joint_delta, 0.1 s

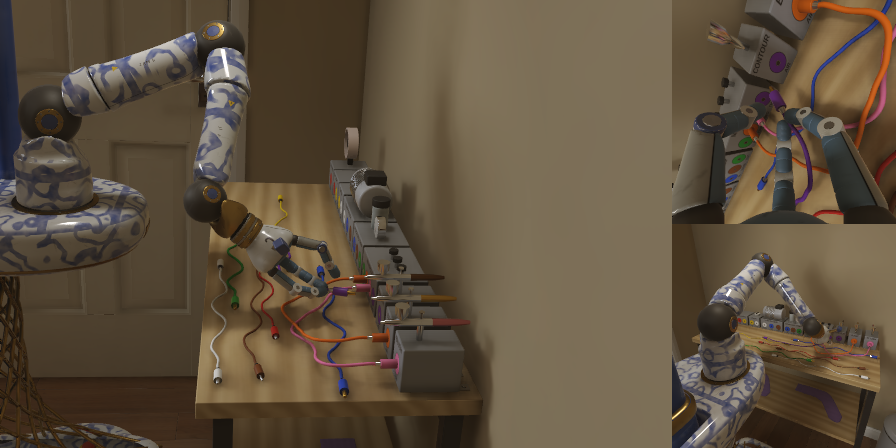R joints -11 62 -53 125 -35 -70 -130, 557 -228 63, 81 -9 -58, -57 8 -82, 16, tips 0 -32 147, 11 3 147, -4 2 147. Torso joints 532. Base. Camera 405 -1501 660, 13 93 -35, 99 -11 6

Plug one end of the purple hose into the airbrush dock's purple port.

R594544491401398438503496i492500497m510498494 B500500500
